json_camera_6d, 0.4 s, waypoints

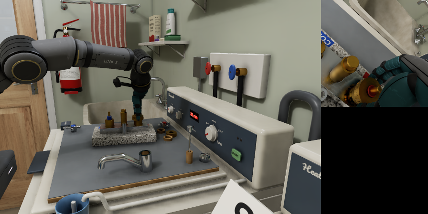R -82 34 822, 2 99 11, -11 -11 99, 37, tips 12 15 104, 20 64 106, 5 64 106. Base. Camera 335, 0 -97 -25
{"arm": {"position": [-0.082, 0.034, 0.822], "rotation": [-0.994, 0.032, -0.105, -0.108, -0.108, 0.988], "gripper": 0.037, "thumb": [0.012, 0.015, 0.104], "index": [0.020, 0.064, 0.106], "middle": [0.005, 0.064, 0.106]}, "base": [0.000, 0.000, 0.000]}

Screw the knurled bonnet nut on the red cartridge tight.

{"arm": {"position": [-0.082, 0.035, 0.821], "rotation": [-0.705, -0.171, 0.689, 0.703, -0.035, 0.710], "gripper": 0.020, "thumb": [0.014, 0.030, 0.101], "index": [0.019, 0.055, 0.104], "middle": [0.005, 0.055, 0.103]}, "base": [0.000, 0.000, 0.000]}
